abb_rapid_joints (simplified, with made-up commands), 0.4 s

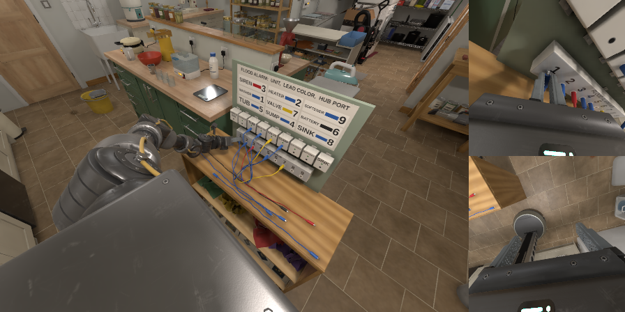R joints -20 134 30 127 -64 33 155, 392 -383 442, 0 0 -100, 0 -100 0, 110. L joints 38 61 -90 59 32 9 -59, 608 595 92, 93 -13 -34, 7 -86 50, 11. Torso joints 870. Base. Head 48 47. Camera 104 59 746, 46 51 -73, 74 -67 0
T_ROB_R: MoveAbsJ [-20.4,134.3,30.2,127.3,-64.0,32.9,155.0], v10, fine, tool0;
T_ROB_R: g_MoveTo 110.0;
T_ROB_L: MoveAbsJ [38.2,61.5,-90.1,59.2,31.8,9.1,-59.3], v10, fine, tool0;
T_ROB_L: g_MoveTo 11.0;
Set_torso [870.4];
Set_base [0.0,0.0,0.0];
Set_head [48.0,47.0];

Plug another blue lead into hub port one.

T_ROB_R: MoveAbsJ [-20.5,134.4,30.4,127.4,-63.9,32.8,155.2], v10, fine, tool0;
T_ROB_L: MoveAbsJ [38.4,61.2,-90.0,58.6,31.6,9.5,-59.2], v10, fine, tool0;
T_ROB_L: g_MoveTo 6.3;
Set_base [-0.1,0.0,0.0];
Set_head [47.8,47.0];
